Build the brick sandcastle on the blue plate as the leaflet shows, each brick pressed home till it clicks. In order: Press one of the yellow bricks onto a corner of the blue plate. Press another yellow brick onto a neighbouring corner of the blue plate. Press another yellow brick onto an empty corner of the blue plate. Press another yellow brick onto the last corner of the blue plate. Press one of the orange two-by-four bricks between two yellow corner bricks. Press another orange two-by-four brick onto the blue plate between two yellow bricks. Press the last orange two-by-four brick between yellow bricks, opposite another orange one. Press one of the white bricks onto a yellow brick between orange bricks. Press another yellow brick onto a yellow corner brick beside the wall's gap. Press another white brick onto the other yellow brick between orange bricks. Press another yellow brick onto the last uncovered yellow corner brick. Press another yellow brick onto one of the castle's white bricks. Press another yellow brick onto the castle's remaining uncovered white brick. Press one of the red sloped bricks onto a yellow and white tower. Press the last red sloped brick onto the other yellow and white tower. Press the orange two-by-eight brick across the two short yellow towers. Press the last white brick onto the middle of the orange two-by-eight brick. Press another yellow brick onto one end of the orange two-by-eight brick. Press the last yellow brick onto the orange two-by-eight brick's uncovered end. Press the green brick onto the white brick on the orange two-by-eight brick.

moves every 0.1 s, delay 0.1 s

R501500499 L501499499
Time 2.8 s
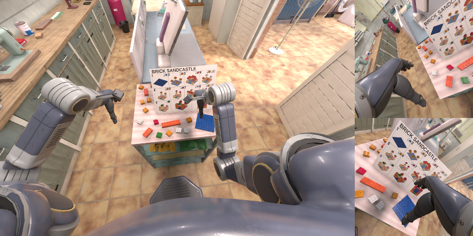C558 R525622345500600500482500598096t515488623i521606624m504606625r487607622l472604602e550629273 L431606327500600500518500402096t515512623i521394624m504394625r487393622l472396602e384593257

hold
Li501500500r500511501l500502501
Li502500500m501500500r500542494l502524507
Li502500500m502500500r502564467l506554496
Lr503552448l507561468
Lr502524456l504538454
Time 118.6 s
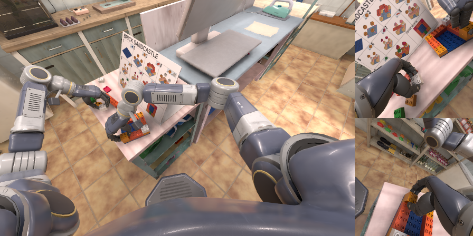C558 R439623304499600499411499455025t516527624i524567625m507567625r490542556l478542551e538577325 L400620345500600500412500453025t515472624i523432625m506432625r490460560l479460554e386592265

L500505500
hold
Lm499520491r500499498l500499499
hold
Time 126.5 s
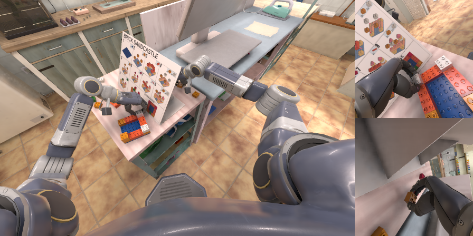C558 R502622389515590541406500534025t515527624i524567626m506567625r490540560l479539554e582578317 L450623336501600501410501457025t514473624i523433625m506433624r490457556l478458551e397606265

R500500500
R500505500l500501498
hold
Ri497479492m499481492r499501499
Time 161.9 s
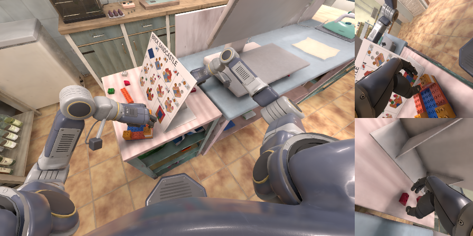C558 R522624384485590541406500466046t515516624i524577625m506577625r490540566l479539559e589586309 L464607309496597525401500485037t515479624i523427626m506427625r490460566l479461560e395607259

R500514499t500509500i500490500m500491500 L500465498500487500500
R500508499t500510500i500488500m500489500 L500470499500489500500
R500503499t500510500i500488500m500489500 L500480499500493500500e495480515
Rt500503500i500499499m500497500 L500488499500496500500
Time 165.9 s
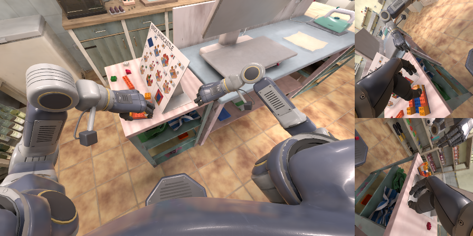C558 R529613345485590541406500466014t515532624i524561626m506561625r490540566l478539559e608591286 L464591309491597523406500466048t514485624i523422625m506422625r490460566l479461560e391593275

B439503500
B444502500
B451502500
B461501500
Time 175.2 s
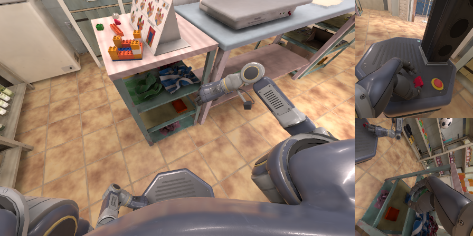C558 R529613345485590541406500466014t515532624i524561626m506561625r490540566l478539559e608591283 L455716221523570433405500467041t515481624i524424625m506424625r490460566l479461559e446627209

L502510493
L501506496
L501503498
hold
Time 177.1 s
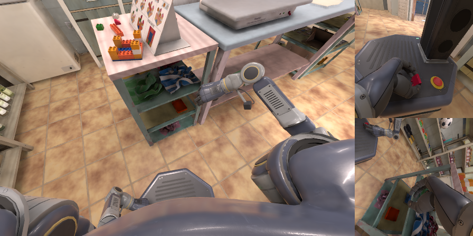C558 R529613345485590541406500466014t515532624i524561626m506561625r490540566l478539559e608591283 L456720219523570433405500467027t515474624i524433625m507432625r490460562l479460556e446628211

hold
Lr500499497l500500498
hold
L499497501t501488498r500499498l500499498
L499493502
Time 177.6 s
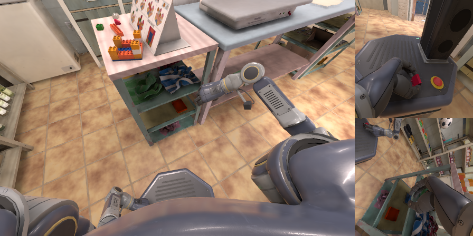C558 R529613345485590541406500466014t515532624i524561626m506561625r490540566l478539559e608591283 L456720219523570433405500467027t515475624i524433625m507432625r490459558l479460553e446628211

L499489502
L499486502r500499499l500499499
L499483504
L499482504500500500500
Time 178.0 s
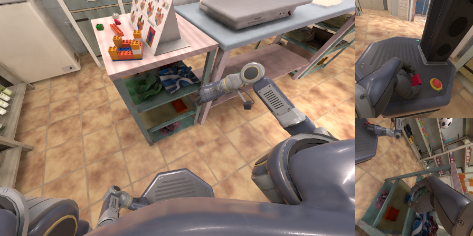C558 R529613345485590541406500466014t515532624i524561626m506561625r490540566l478539559e608591283 L455715220523570433405500467027t515475624i524433625m507432625r490459557l478459552e447627208

L499488502r499499499
hold
hold
hold
R500498499 L500499500
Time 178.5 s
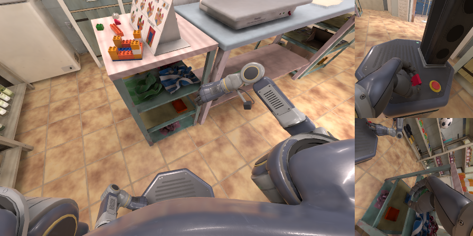C558 R529613346485590541406500466014t515532624i524561626m506561625r490540566l478539559e608591283 L455711221523570433405500468027t515475624i524433625m507432625r490458556l478459551e447625204

R500495499e500495500 L500496500e500495500
R500490499e500490500 L500491499e500490500
R500485499e500485500 L500486499e500485501
R500481499e500481500 L500481500e500481500
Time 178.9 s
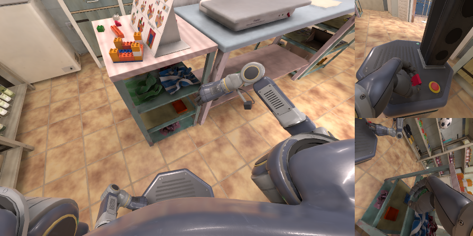C558 R529613345485590541406500466014t515532624i524561626m506561625r490540566l478539559e608592283 L455711221523570433405500468027t515475624i524433625m507432625r490458556l478459551e447626204

R499477499e500478501 L500477500e500479499
R499473499e500477502 L500474499e500478496
R500475500e500478502 L500476499e500479498
R500479500e500480500 L499480500e500480500
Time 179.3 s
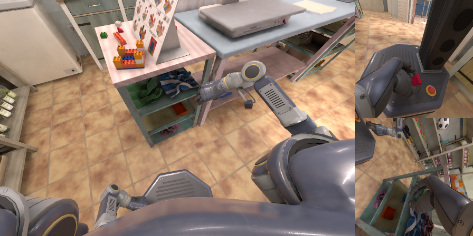C558 R529611345485590541406500466014t515532624i524561626m506561625r490540566l478539559e608592284 L455709221523570433405500468027t515475624i524433625m507432625r490458556l478459551e447626203

R500481499e500480500 L499481500e500480501
R499480499e500480500 L500480499e500480500
R500480499e500480500 L500480499e500480500
R500479499e500480500 L500480499e500480500
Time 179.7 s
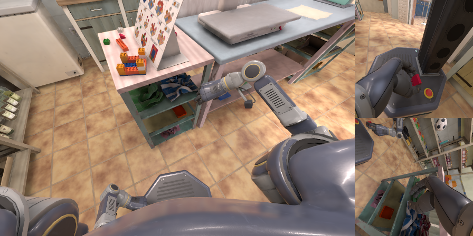C558 R529612346485590541406500466014t515532624i524561626m506561625r490540566l478539559e608591284 L455709221523570433405500468027t515475624i524433625m507432625r490458556l478459551e447626203

R500480499e500480500 L500481500e500480501
R499479499e500480500 L500480500e500480500
R500480499e500481500 L500480499e500480500
R500479499e500480500 L500479499e500480499
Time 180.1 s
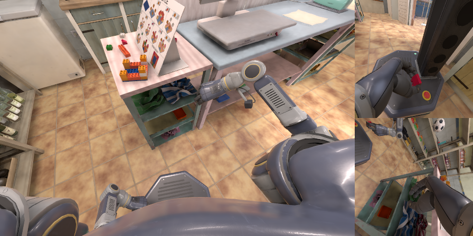C558 R529611346485590541406500466014t515532624i524561626m506561625r490540566l478539559e608591284 L455709221523570433405500468027t515475624i524433625m507432625r490458556l478459551e447626203

R500480499e500480500 L500480499e500480500
R499479499e500480500 L500480499e500480501
R499479499e500480500 L500480500e500480501
R500479499e500480500 L499480500e500480501
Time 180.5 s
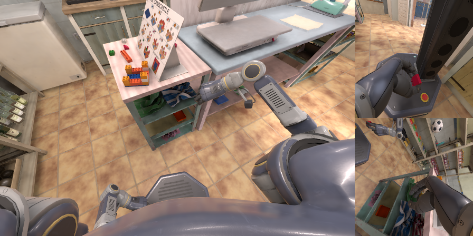C558 R529612346485590541406500466014t515532624i524561626m506561625r490540566l478539559e608592284 L455709221523570433405500468027t515475624i524433625m507432625r490458556l478459551e447626203

R500480499e500480499 L499481499e500480501
R500480499e500480499 L500481499e500480501
R500479499e500480500 L500480500e500479500
R500479499e500480500 L500479500e500479500
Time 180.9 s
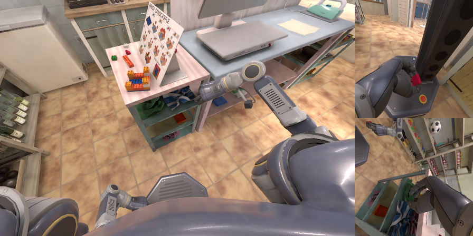C558 R529612346485590541406500466014t515532624i524561626m506561625r490540566l478539559e608592284 L455709221523570433405500468027t515475624i524433625m507432625r490458556l478459551e447626203

R499479499e500480500 L500480499e500479500
R499481498e500481499 L500482499e499480502
R500485498e500483498 L500486500e499482504
R500491499e500489498 L500491500e500488503
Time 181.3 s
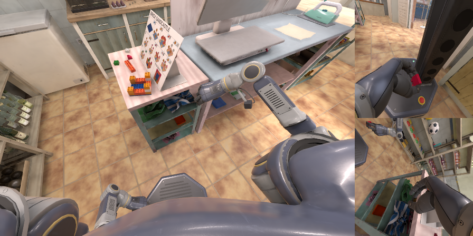C558 R529613345485590541406500466014t515532624i524561626m506561625r490540566l478539559e608592284 L455710221523570433405500467027t515475624i524433625m507432625r490458556l478459551e447626204

hold
R500498499
hold
hold
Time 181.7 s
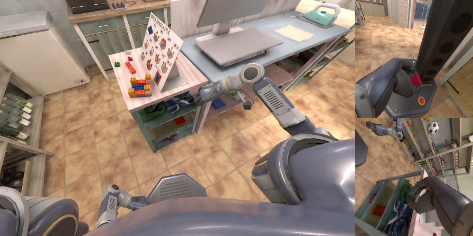C558 R529613346485590541406500466014t515532624i524561626m506561625r490540566l478539559e608591283 L455711221523570433405500468027t515475624i524433625m507432625r490458556l478459551e447626205

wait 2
L501499504
L502499511501500500500
L504498521502500501500
L505497530503499501500
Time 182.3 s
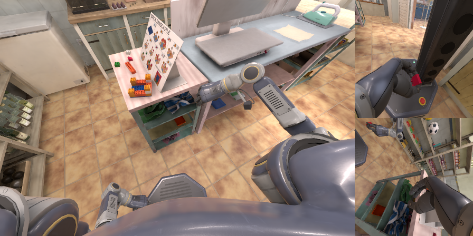C558 R529613346485590541406500466014t515532624i524561626m506561625r490540566l478539559e608591283 L455711224523571433405500467027t515475624i524433625m507432625r490458556l478459551e447626206

L507495539503499501500
L508493547504499501500
L509489556505498501500
L510484564506497502500e504507530
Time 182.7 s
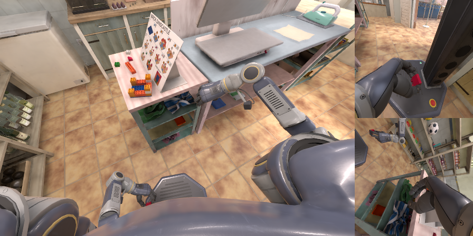C558 R529613346485590541406500466014t515532624i524561626m506561625r490540566l478539559e608591283 L458709240522574437406500466027t515475624i524433625m507432625r490458556l478459551e447628212

L511478571507497503500
L510471577508496503500
L510463581508496503500
L510453583509495503500e494502542
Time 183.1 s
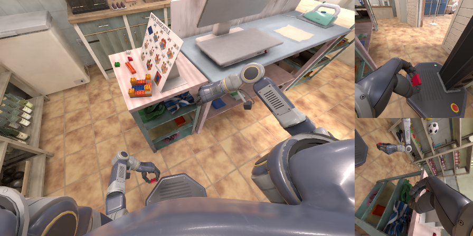C558 R529613345485590541406500466014t515532624i524561626m506561625r490540566l478539559e608591283 L462700272522581445407500462027t515475624i524433625m507432625r490458556l478459551e447631226

L510444582511495504500e490499543
L508436578511495505500e488496545
L508429573512495505500e486492547
L508424564512495506500e484488547
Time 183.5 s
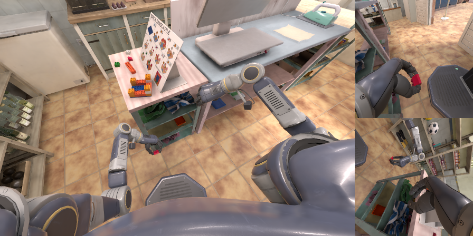C558 R529613345485590541406500466014t515532624i524561626m506561625r490540566l478539559e608591283 L466677308519589459410500456027t515475624i524433625m507432625r490458556l478459551e443631245

L509420554513496506500e482484546
L509419544513497506500e480481545
L510421533513498506500e478477544
L511424522513499507500e477473541
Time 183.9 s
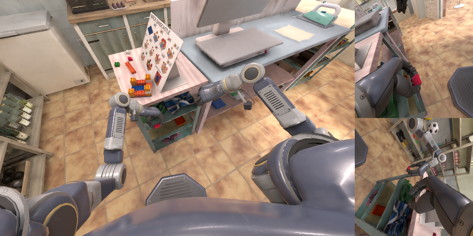C558 R529613345485590541406500466014t515532624i524561626m506561625r490540566l478539559e608591282 L470643334512597478413500451027t515475624i524433625m507432625r490458556l478459551e435624265

L512428513513500507500t502488497i500506499m499505499e477469538
L513432504513501506500e476466534
L514439495513502506500e475464529
L515447486513503507500e474463525
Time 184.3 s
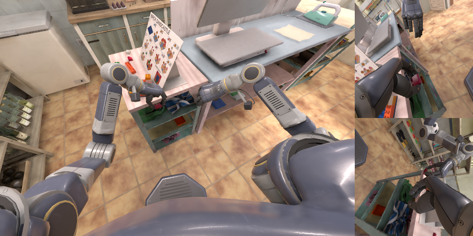C558 R529613345485590541406500466014t515532624i524561626m506561625r490540566l478539559e608591282 L475611341501600498413500451027t516474624i524432626m506432625r490458556l478459551e425611281

L515456478514503507500e473462519
R499499499 L513467472514503506500e471463512
L510480468512503506500e470467506
L505493469510503505500e472473500
